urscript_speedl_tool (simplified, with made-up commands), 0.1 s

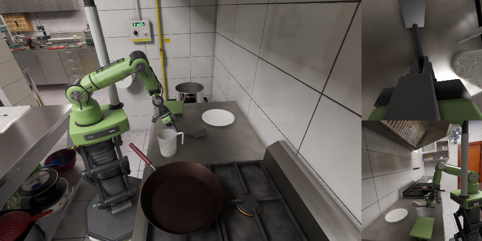R -52 648 876, 45 85 -27, -5 -28 -96, 14. Camera 672, -2 54 84, 100 4 0

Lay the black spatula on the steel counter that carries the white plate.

speedl(in_tool([0.000, 0.000, 0.000, 0.00, 0.00, 0.00]), a=5)
rq_move(181)
